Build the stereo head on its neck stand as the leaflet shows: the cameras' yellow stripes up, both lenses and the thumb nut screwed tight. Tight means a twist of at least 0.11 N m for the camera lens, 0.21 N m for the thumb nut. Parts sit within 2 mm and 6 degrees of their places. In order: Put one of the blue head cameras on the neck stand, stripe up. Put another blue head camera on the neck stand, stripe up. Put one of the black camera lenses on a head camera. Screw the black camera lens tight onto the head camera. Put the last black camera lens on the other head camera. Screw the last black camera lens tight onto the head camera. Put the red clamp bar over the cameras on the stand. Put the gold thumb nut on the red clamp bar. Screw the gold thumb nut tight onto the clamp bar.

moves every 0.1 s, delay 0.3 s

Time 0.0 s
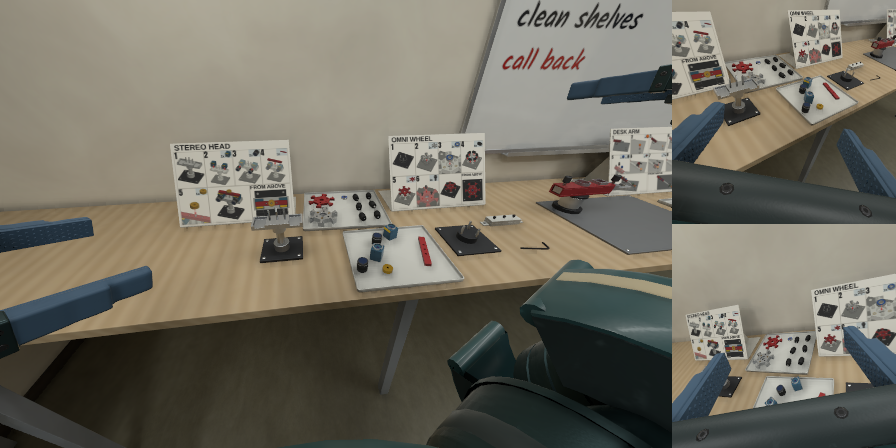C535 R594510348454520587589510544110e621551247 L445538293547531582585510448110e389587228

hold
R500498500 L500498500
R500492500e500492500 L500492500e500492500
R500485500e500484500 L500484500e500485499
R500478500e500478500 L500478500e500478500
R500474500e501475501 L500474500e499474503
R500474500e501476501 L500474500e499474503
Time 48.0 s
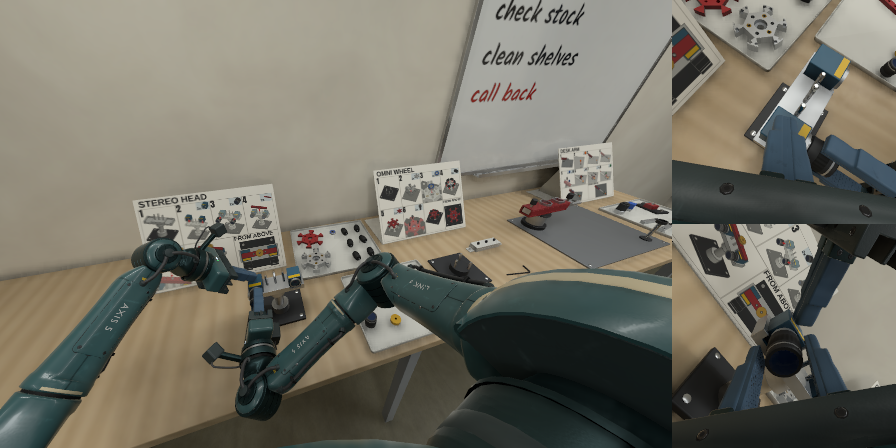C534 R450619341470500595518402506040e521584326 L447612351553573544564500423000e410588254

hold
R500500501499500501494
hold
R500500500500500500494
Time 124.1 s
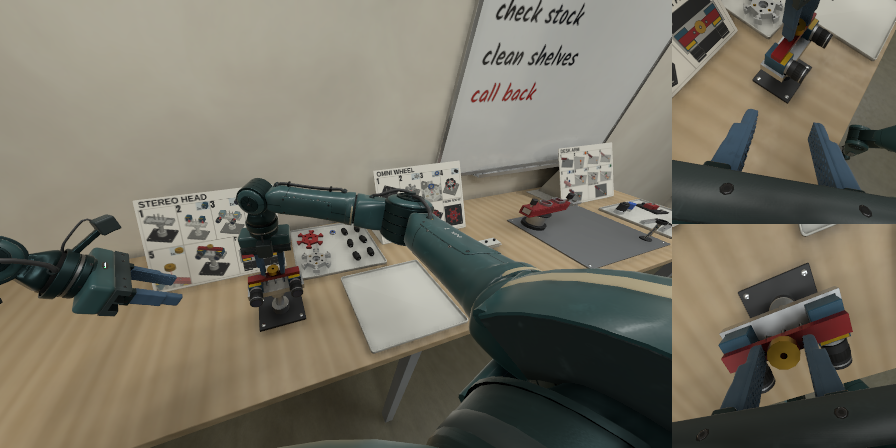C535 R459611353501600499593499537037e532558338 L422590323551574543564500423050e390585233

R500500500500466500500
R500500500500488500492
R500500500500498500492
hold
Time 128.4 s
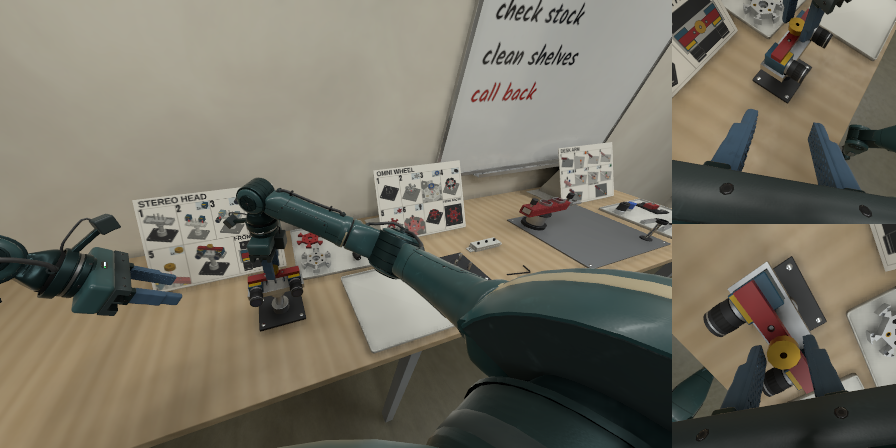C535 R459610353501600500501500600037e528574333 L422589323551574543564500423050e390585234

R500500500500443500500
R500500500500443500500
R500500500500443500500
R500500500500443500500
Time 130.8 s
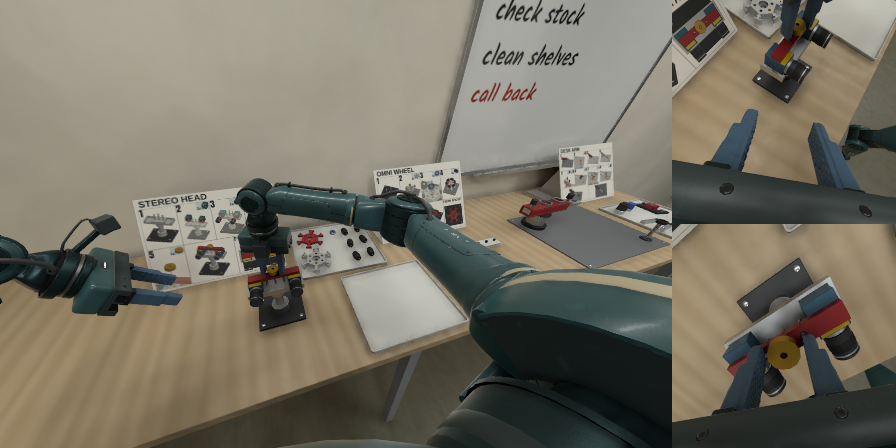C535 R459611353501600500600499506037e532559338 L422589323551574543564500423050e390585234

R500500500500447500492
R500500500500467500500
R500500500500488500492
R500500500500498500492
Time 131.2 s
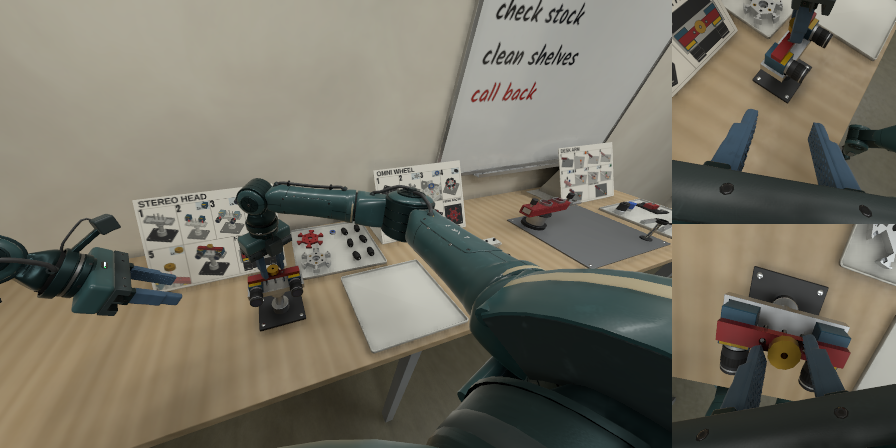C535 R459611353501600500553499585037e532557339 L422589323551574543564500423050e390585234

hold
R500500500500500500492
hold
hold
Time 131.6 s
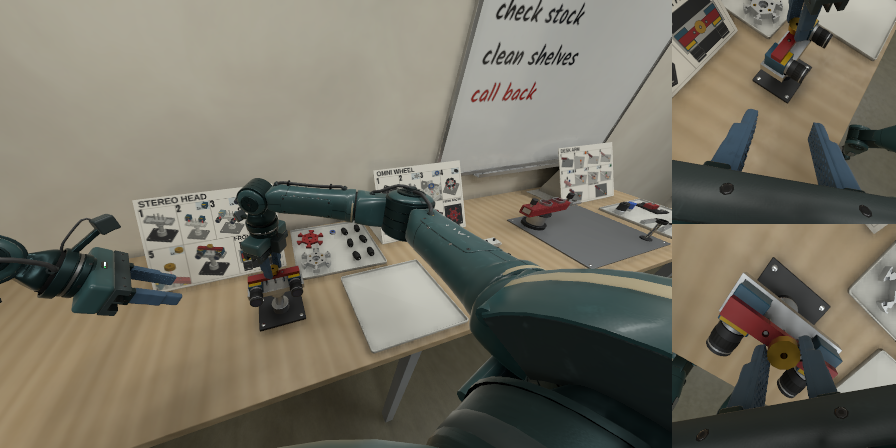C535 R459611353501600500536500593029e532557339 L422589323551574543564500423050e390585234

R500500500500524500500
R500500500500547500500e500500500
R500500500500556500500
R500500500500557500500
R500500500500557500500
R500500500500557500500
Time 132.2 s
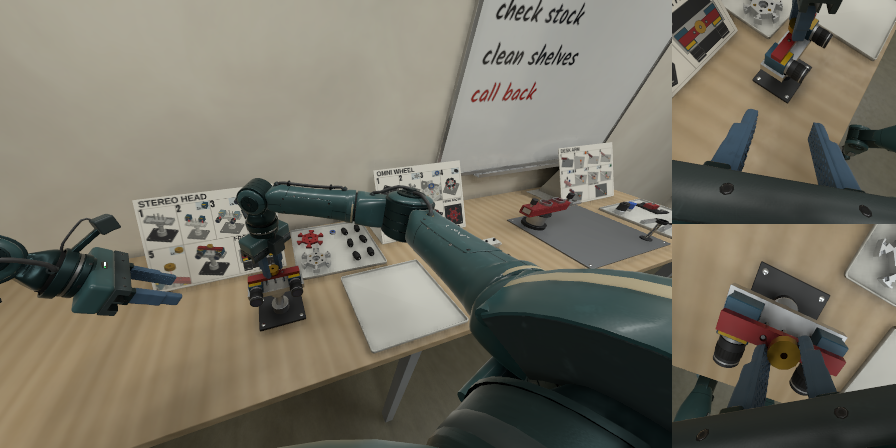C535 R459610353501600500572499569029e532557339 L422589323551574543564500423050e390585234

R500500500500557500500e500503499
R500500500500557501500
R500500500500557501500
R500500500500557500500
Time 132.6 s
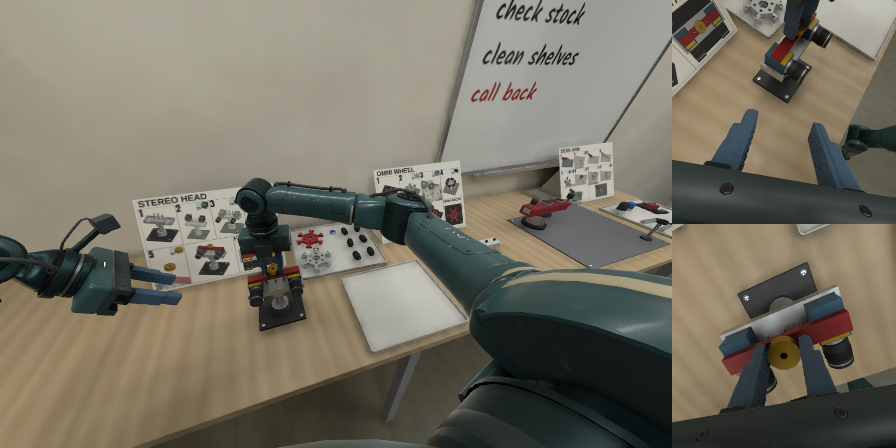C535 R459611353501600500600499492029e532559338 L422589323551574543564500423050e390585234

R500500500500557500500e499504499
R500500500500557500500
R500500500500557500500
R500500500500557500500e500504499
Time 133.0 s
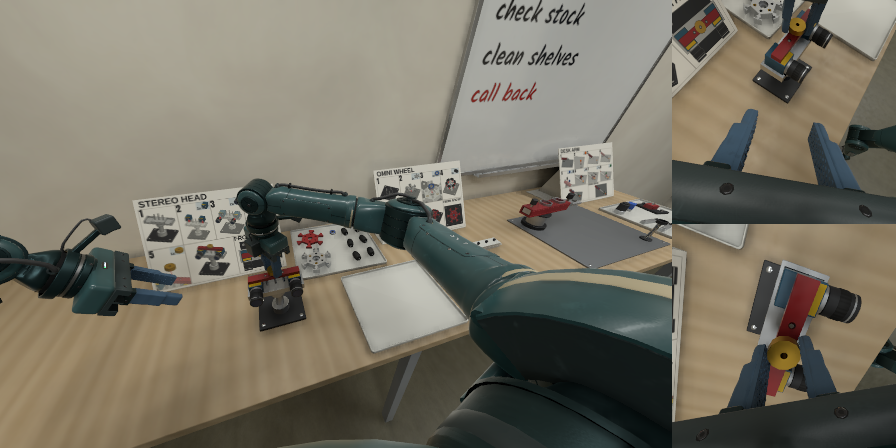C535 R459611353501600500568499427029e532561338 L422589323551574543564500423050e390585234

R500500500500557500500
R500500500500557500500
R500500500500557500500
R500500500500557500500
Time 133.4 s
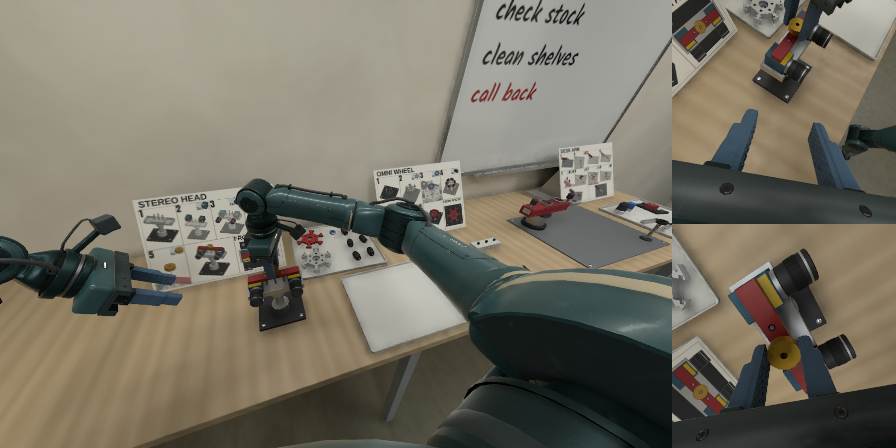C535 R459611353501600500480500402029e531563337 L422589323551574543564500423050e390585234

R500500500500557501500e500504499
R500500500500557501500
R500500500500557500500
R500500500500557500500
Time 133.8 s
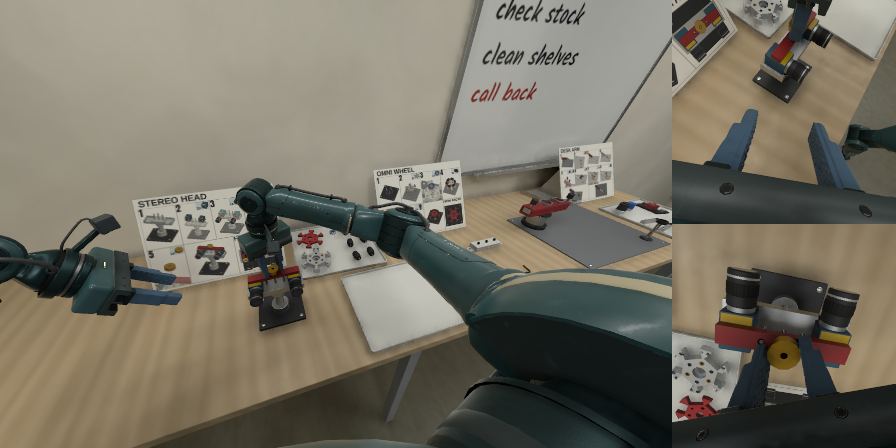C535 R459611353501600500419501441029e531566336 L422589323551574543564500423050e390585234

R500500500500557500500
R500500500500557500500e498506497
R500500500500557501500
R500500500500557500500
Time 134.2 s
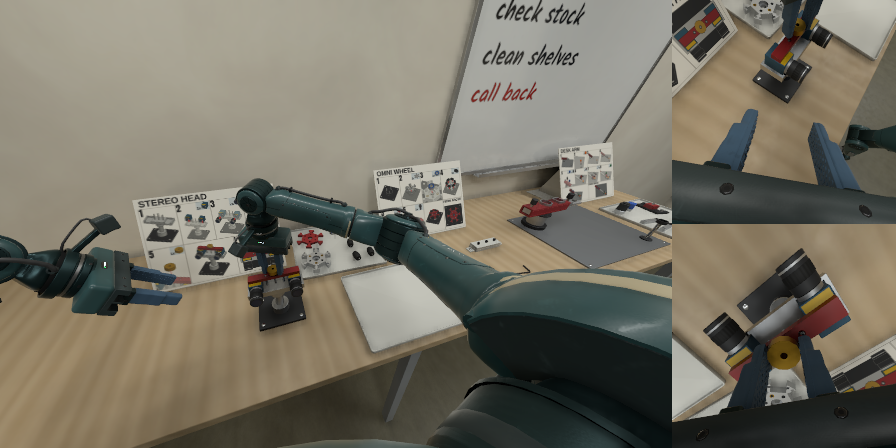C535 R459611353501600500405501532029e530570335 L422589323551574543564500423050e390585234

R500500500500557500500
R500500500500553500515e498507497
R500500500500533500508
R500500500500512500500
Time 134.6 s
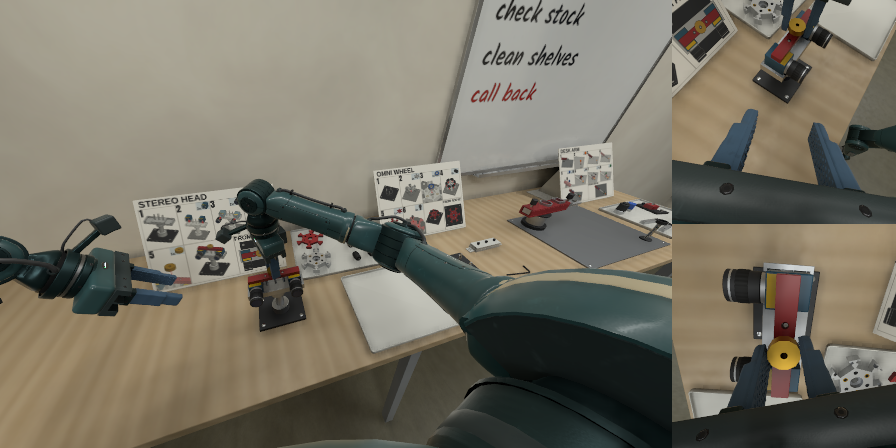C535 R459611353501600500461501592029e528573333 L422589323551574543564500423050e390585233

hold
hold
hold
R500500500500476500500
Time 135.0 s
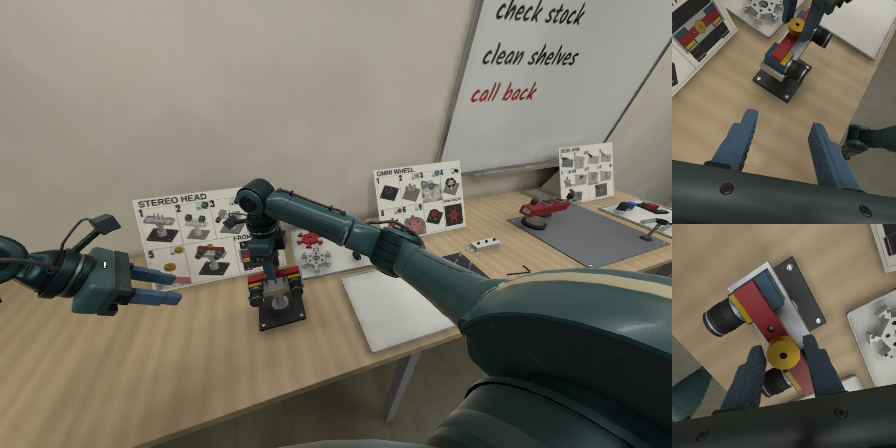C535 R459611353501600500501500600037e528574333 L422589323551574543564500423050e390585234

R500500500500453500500
R500499500500444500500
R500500500500443500500
R500500500500443500500e504490504
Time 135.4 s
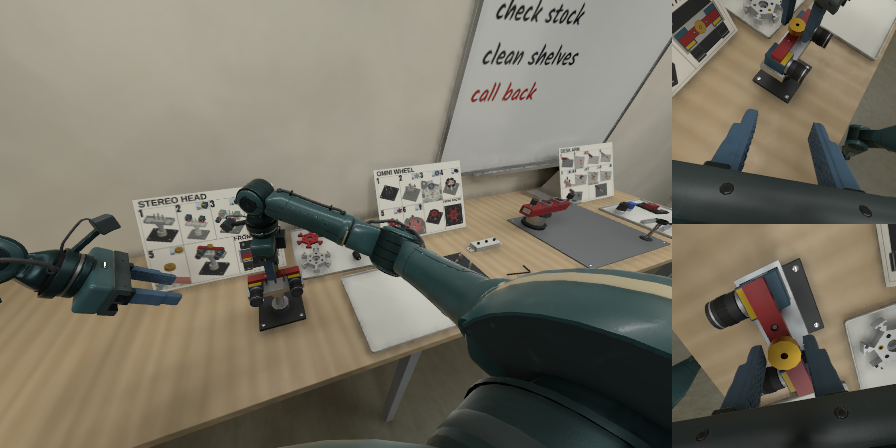C535 R459611353501600500467501594037e529573334 L422589323551574543564500423050e390585234

R500500500500443500500
R500500500500443500500
R500500500500443500500
R500500500500443500500
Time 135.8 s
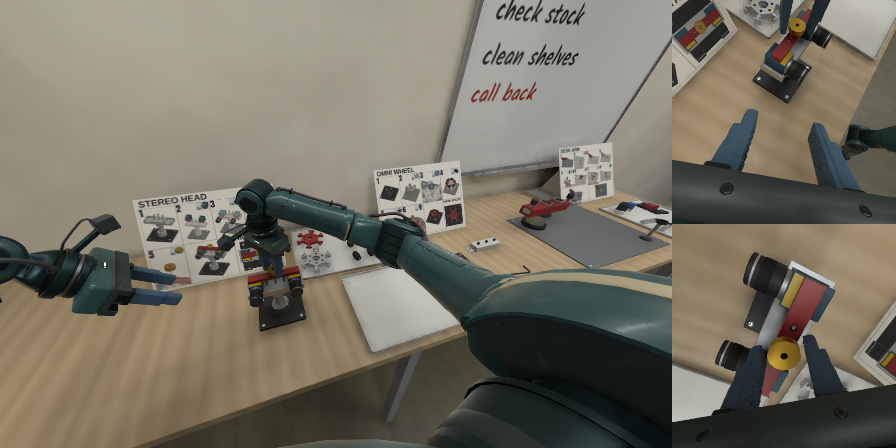C535 R459611353501600500408501538037e530569335 L422589323551574543564500423050e390585234

R500500500500443500500e502490504
R500500500500443500500
R500500500500443500500
R500500500500443500500
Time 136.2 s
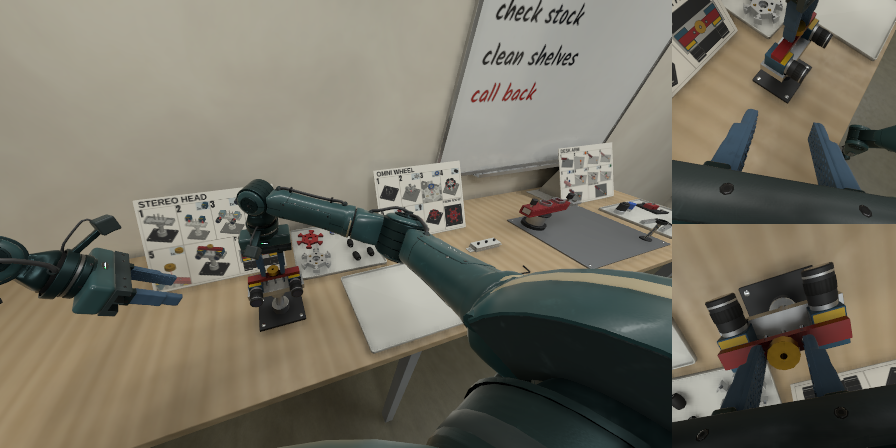C535 R459611353501600500410501456037e531566336 L422589323551574543564500423050e390585234

R501500501500444500500
R500500500500444500500
R500499500500443500500
R500499500500443500500e501492502
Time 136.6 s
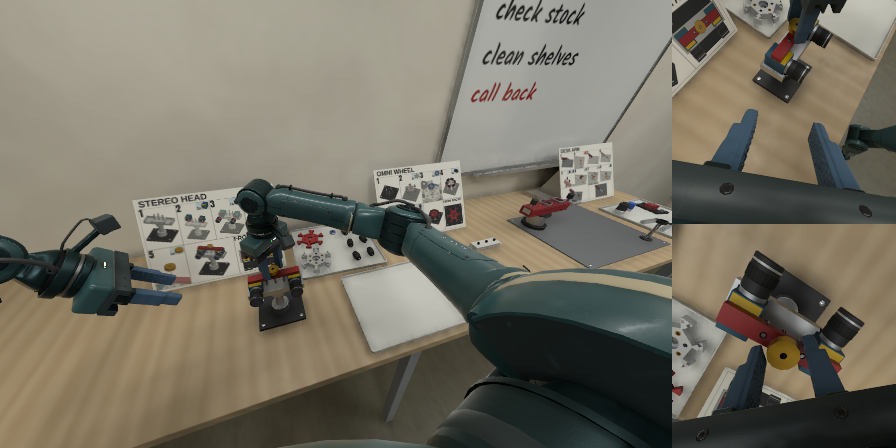C535 R459611353501600500473500404037e532564337 L422589323551574543564500423050e390585234

R500500500501443500500
R500500500501443500500
R500500500500443500500
R500500500500443500500
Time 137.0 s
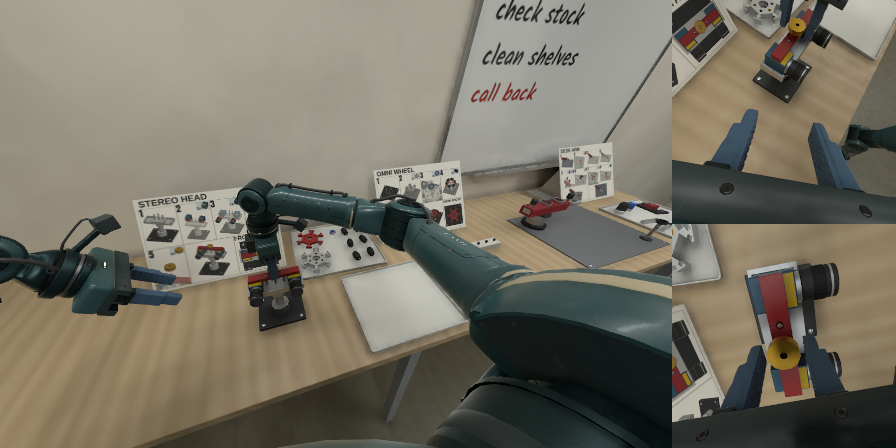C535 R459611353501600500554499416037e532561338 L422589323551574543564500423050e390585234

R500500500500443500500e500492502
R500500500500443500500
R500500500500443500500
R500500500501443500500
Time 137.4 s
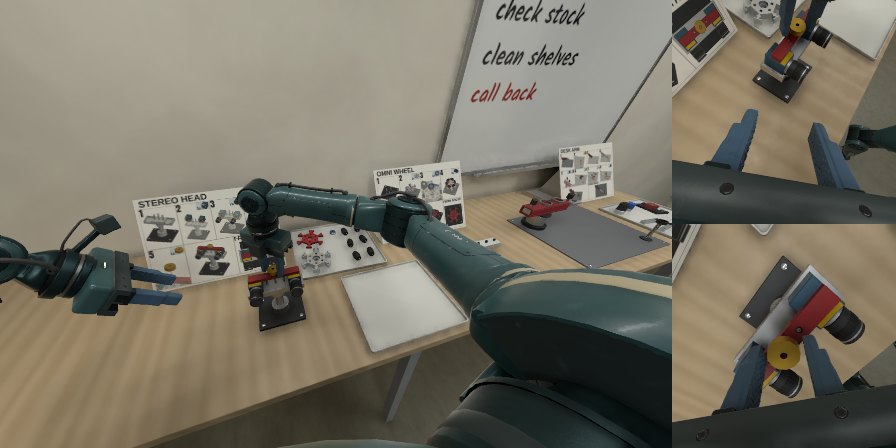C535 R459611353501600500599499485037e532559338 L422589323551574543564500423050e390585234

R500500500501443500500
R500500500500443500500
R500500500500447500492
R500500500500467500500
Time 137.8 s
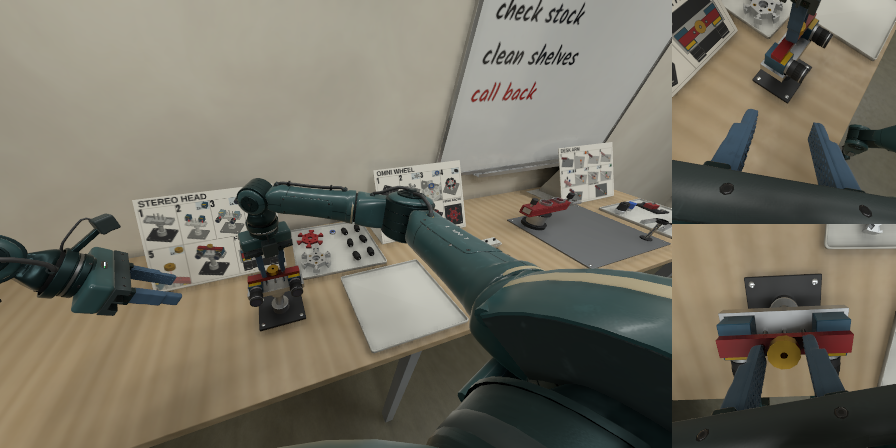C535 R459611353501600500583499556037e532557339 L422589323551574543564500423050e390585234

R500500500500488500492
hold
hold
R500500500500500500492
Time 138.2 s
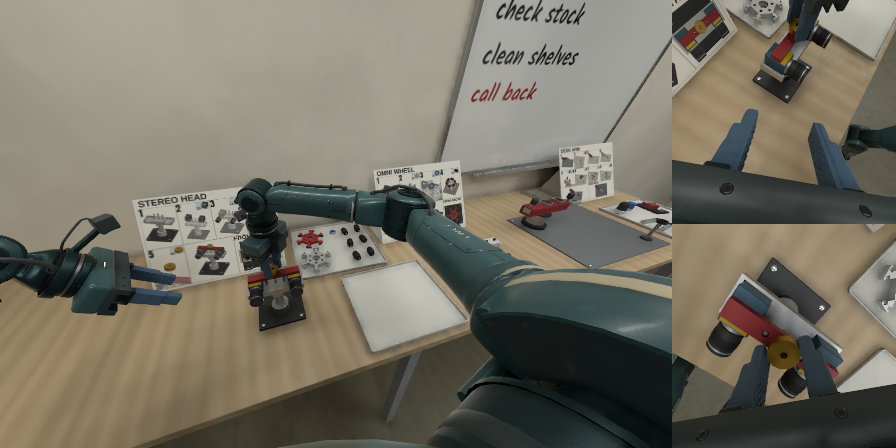C535 R459611353501600500535500594030e532557339 L422589323551574543564500423050e390585234

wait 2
R500500500500524500500e500499500
R500500500500547500500
R500500500500556500500
R500500500500557500500e499501500
R500500500500557500500
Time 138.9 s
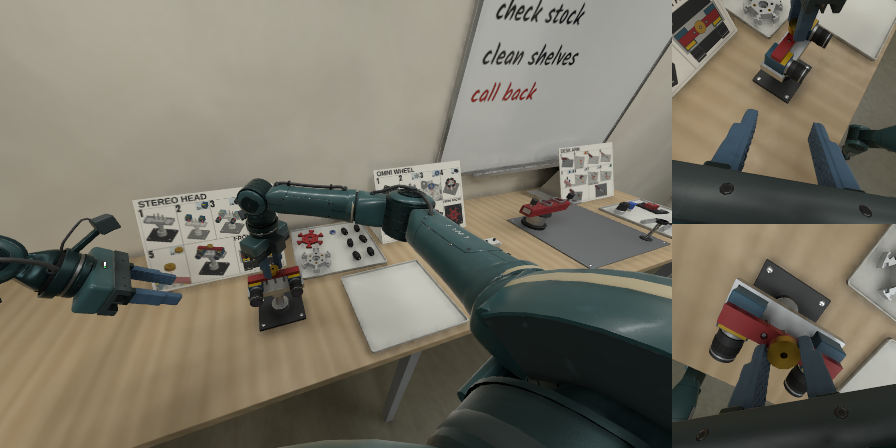C535 R459611353501600500564499577029e532557339 L422589323551574543564500423050e390585234

R500500500500557500500
R500500500500557500500
R500500500500557501500
R500500500500557501500
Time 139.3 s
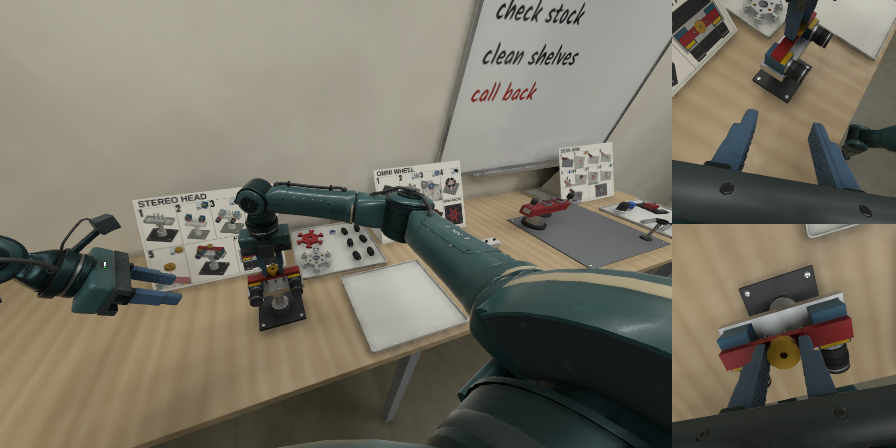C535 R459611353501600500599499513029e532557339 L422589323551574543564500423050e390585234

R500500500500557500500e500502499
R500500500500557500500
R500500500500557500500
R500500500500557500500
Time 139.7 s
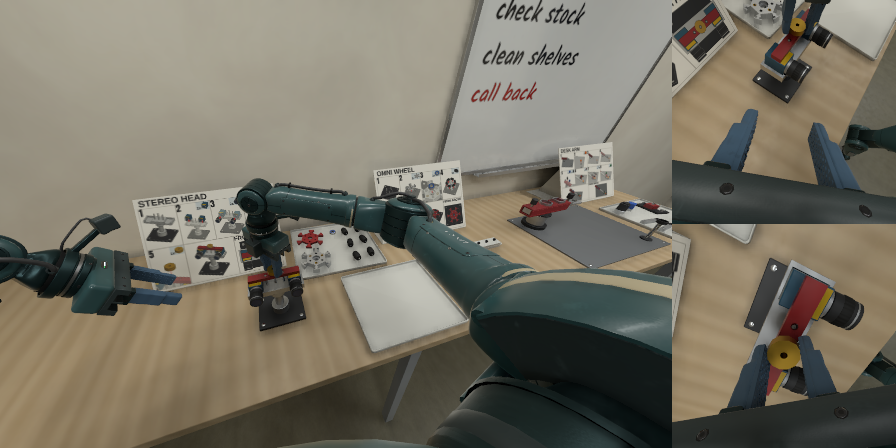C535 R459611353501600500568499427029e532560338 L422589323551574543564500423050e390585234

R500500500500557500500
R500500500500557500500e500504499
R500500500500557501500
R500500500500558501500
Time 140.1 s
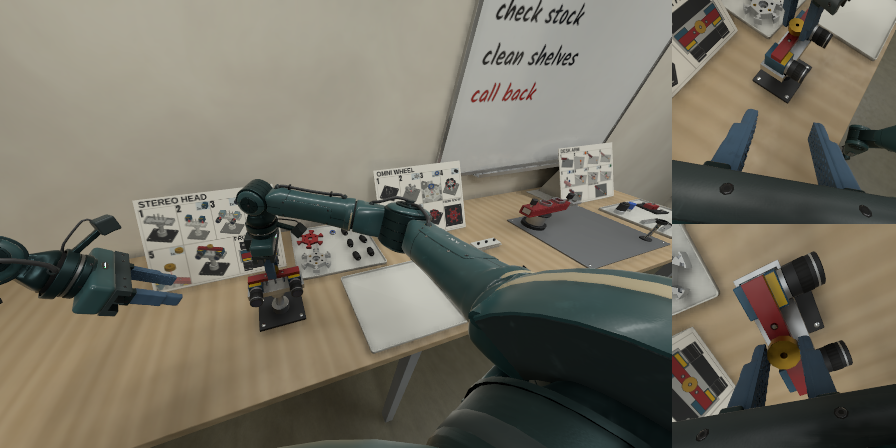C535 R459611353501600500501500400029e531562337 L422590323551574543564500423050e390585233

R500500500500557500500
R500500500500557500500
R500500500500557500500e499504498
R500500500500557500500
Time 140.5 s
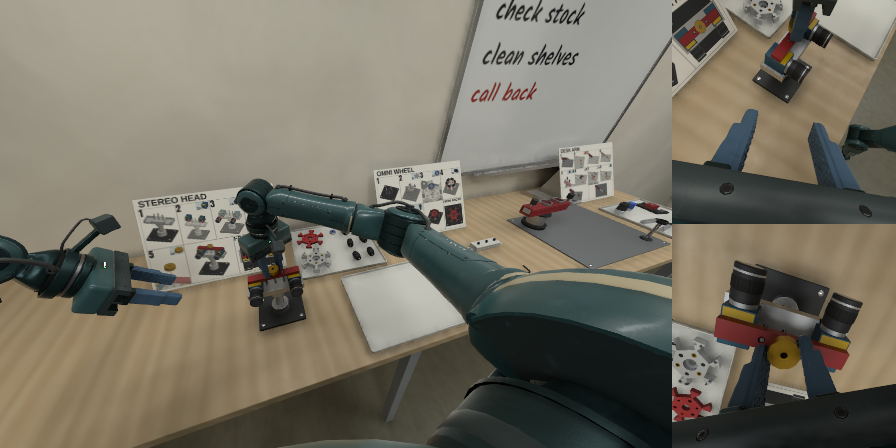C535 R459611353501600500426501433029e531565337 L422589323551574543564500423050e390585234

R500500500500557501500
R500500500500557501500
R500500500500557501500e498507498
R500500500500557500500
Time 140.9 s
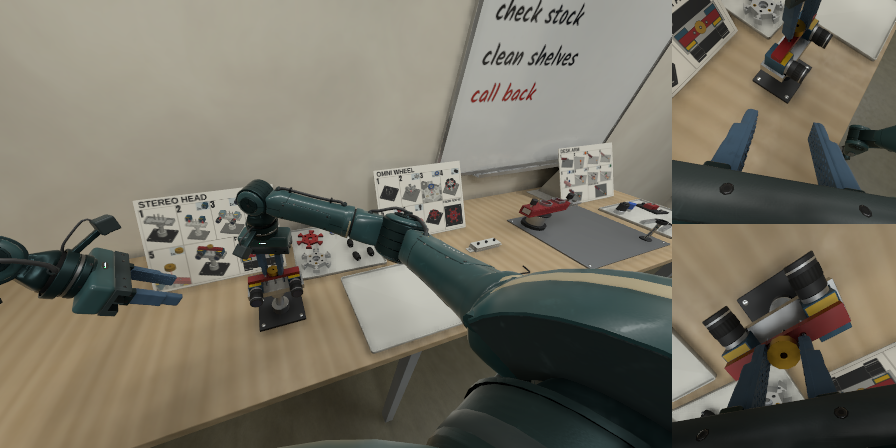C535 R459611353501600500402501522029e530569335 L422590323551574543564500423050e390585233

R500500500500557500500
R500500500500557501500
R500500500500554501515e498507497
R500500500500534500508
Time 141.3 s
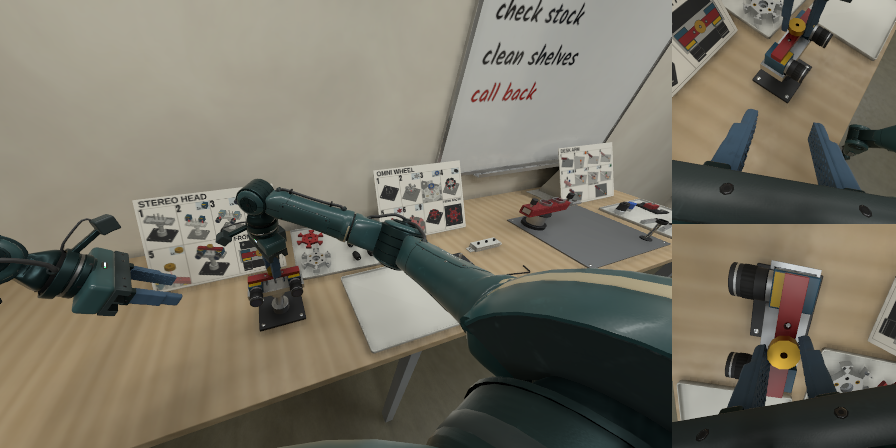C535 R459611353501600500443501582029e529571334 L422589323551574543564500423050e390585234

R500500500500512500500
hold
hold
hold
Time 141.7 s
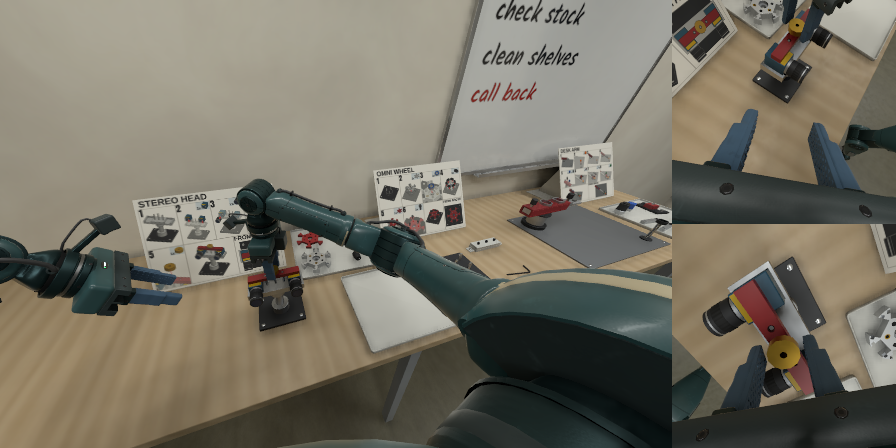C535 R459611353501600500501500600037e528574333 L422589323551574543564500423050e390585234

R500500500500476500500
R500500500500453500500
R500500500500444500500
R500500500500443500500
R500500500500443500500e503489505
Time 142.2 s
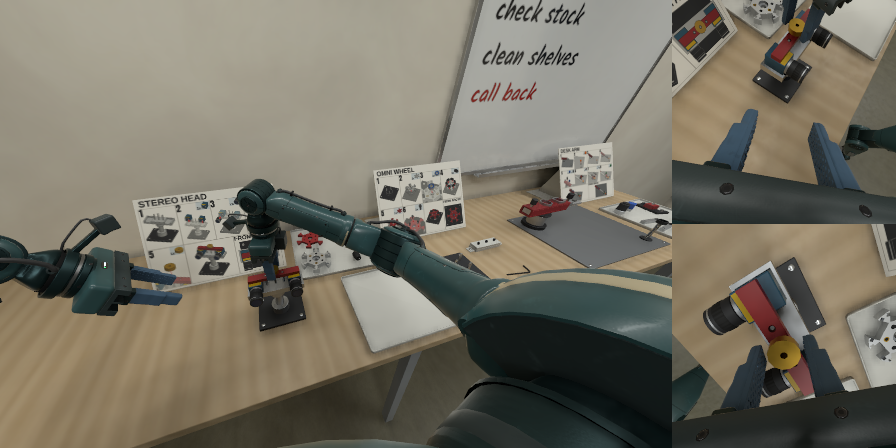C535 R459611353501600500487500599037e529573333 L422589323551574543564500423050e390585234

R500500500500443500500
R500500500500443500500
R500500500500443500500
R500500500500443500500
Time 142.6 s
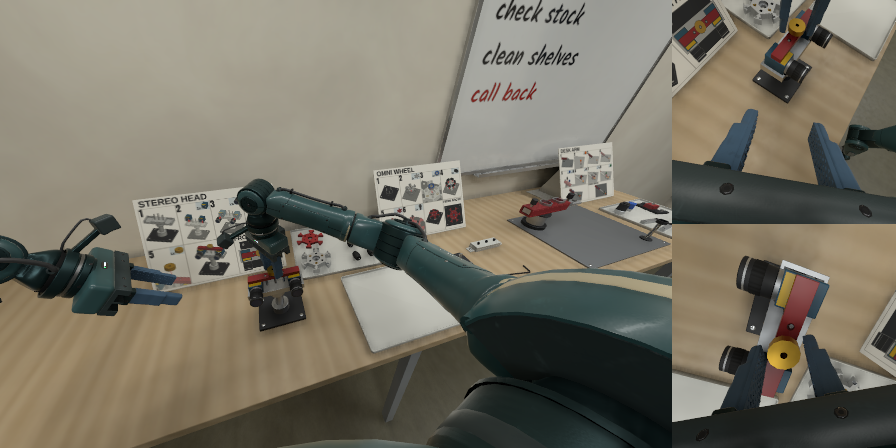C535 R459611353501600500412501548037e530569335 L422589323551574543564500423050e390585234

R500500500500443500500
R500500500500443500500e502491503
R500500500500444500500
R500499500500444500500
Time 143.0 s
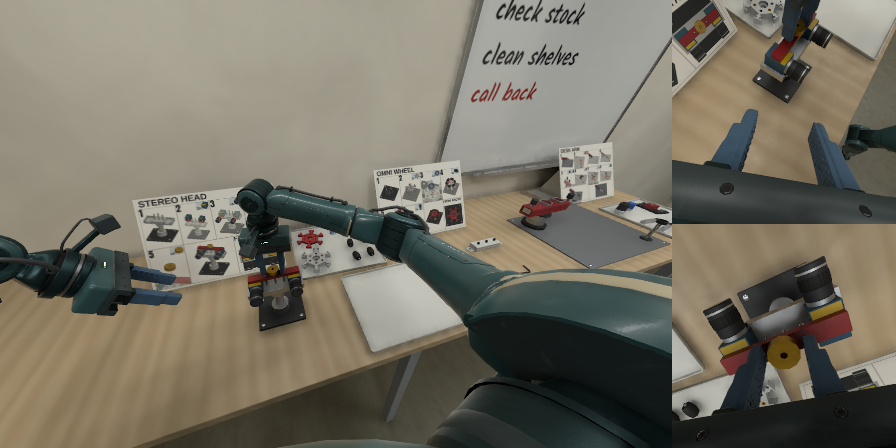C535 R459611353501600500406501466037e531566336 L422589323551574543564500423050e390585234

R500500500500443500500
R500500500500443500500
R500500500500443500500e501492502
R500500500501443500500
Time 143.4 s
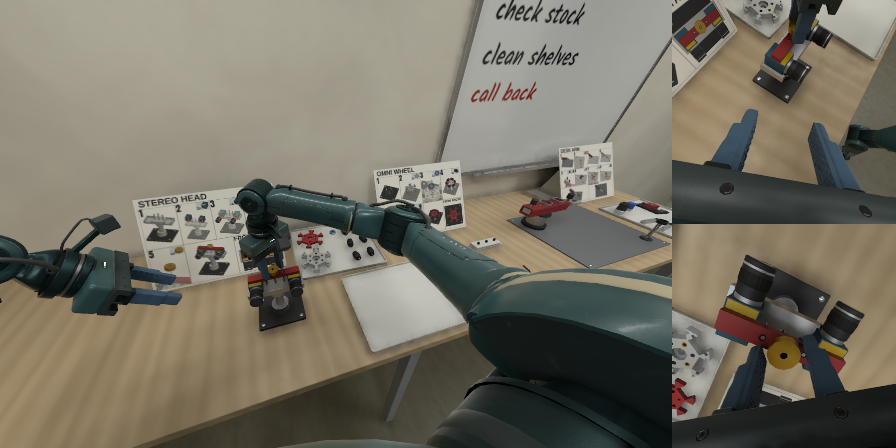C535 R459611353501600499463500407037e531563337 L422589323551574543564500423050e390585234

R500500500501443500500
R500500500500443500500
R500500500500443500500
R500500500500443500500
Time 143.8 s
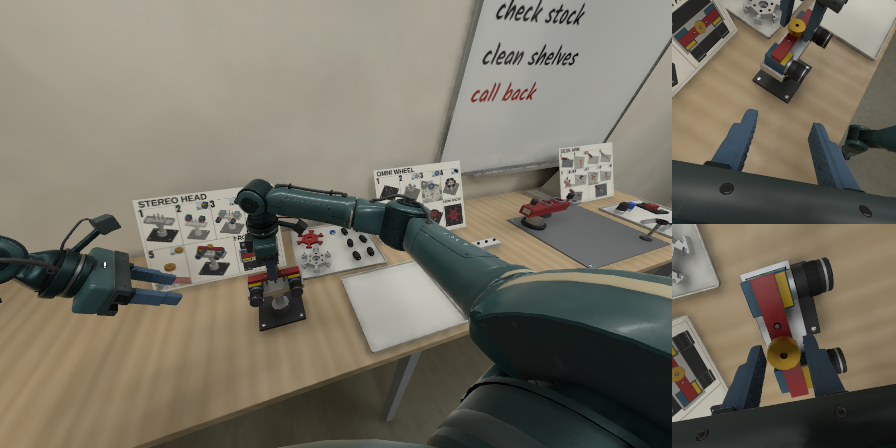C535 R459611353501600500535499406037e532561338 L422589323551574543564500423050e390585234

R500500500500443500500e500492502
R500500500500443500500
R500500500500443500500
R500500500500443500500
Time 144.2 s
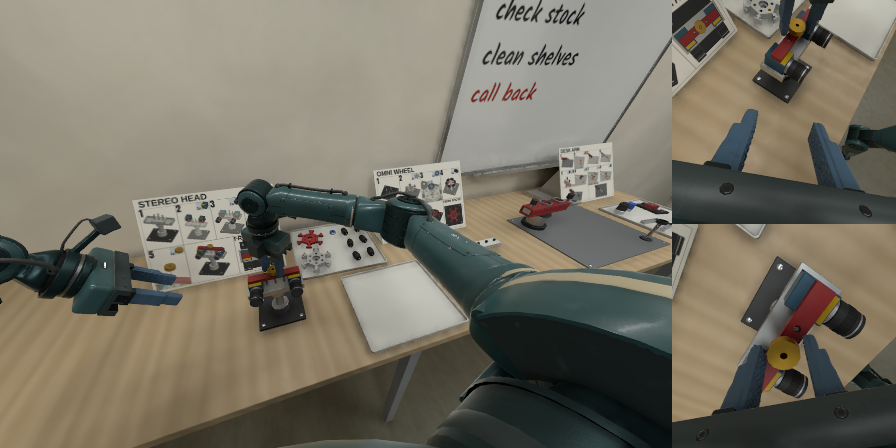C535 R459611353501600500597499475037e532559338 L422589323551574543564500423050e390585234

R500500500500443500500
R500500500500443500500
R500499500500447500492
R500499500500467500500
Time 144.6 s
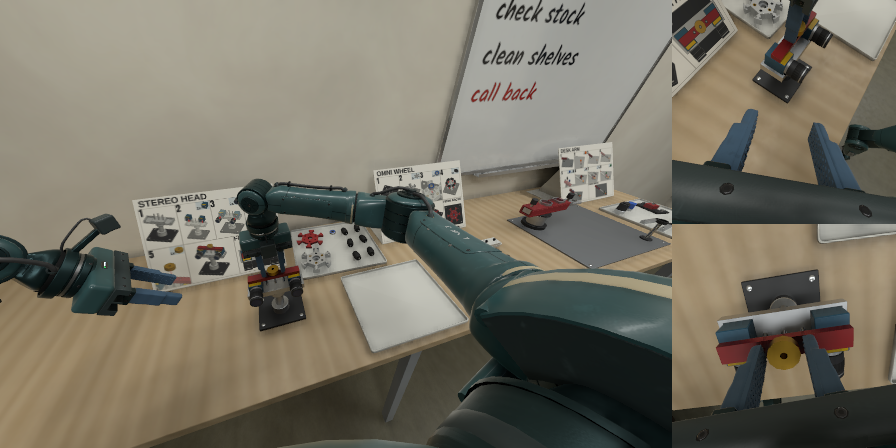C535 R459611353501600500583499556037e532557339 L422589323551574543564500423050e390585234

R500500500500488500492
hold
hold
R500500500500500500492
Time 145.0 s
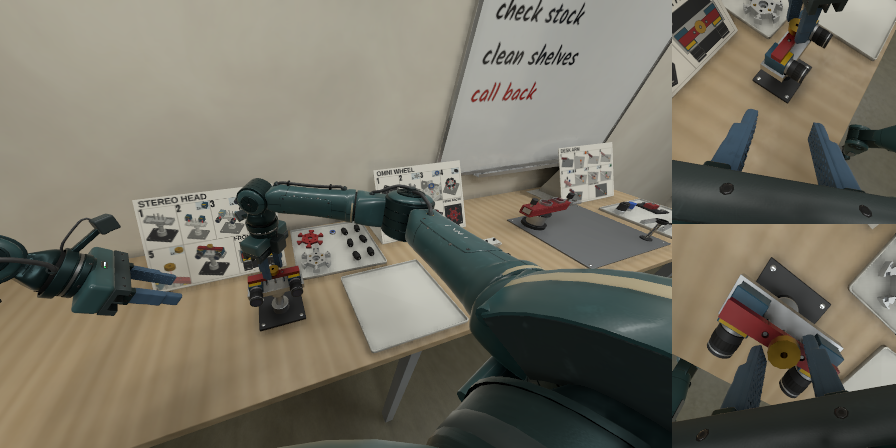C535 R459611353501600500536500593037e532557339 L422589323551574543564500423050e390585234

R500500500500500500492
hold
R500500500500500500492
hold
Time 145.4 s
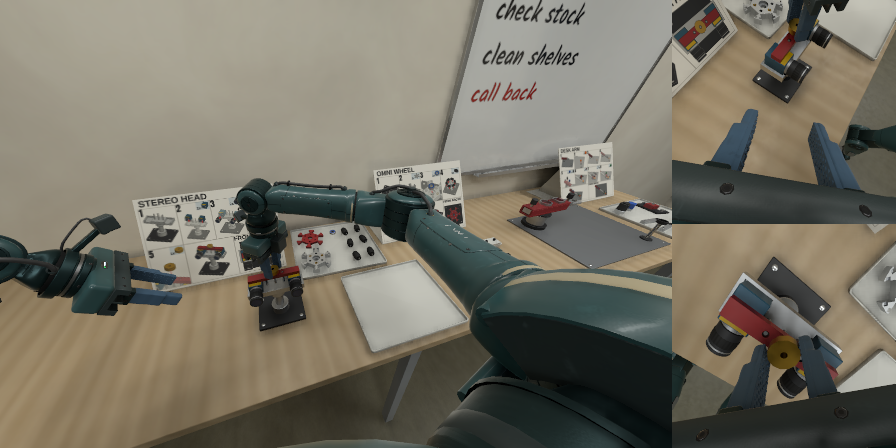C535 R459611353501600500535500594029e532557339 L422589323551574543564500423050e390585234

hold
R500500500500523500500e501498500
R500500500500547500500
R500500500500556500500
R500500500500557500500
R500501500500557500500e500501500
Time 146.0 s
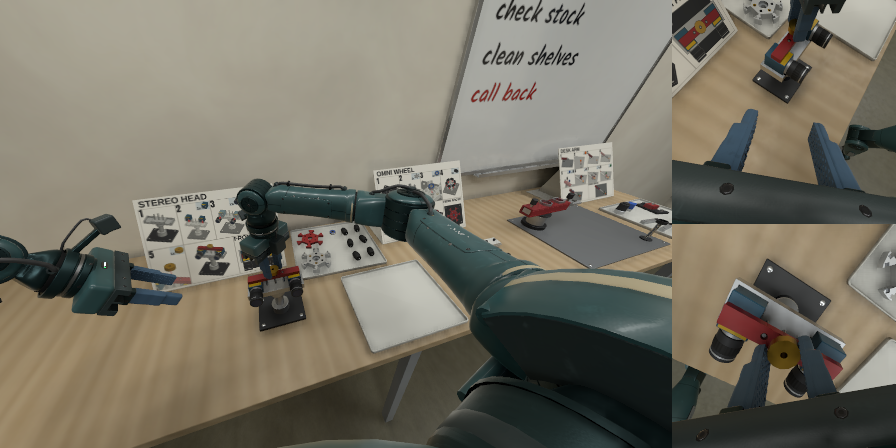C535 R459611353501600500564500577029e532557339 L422589323551574543564500423050e390585234

R500501500500557500500
R500501500500557500500
R500500500500557500500
R500500500500557500500
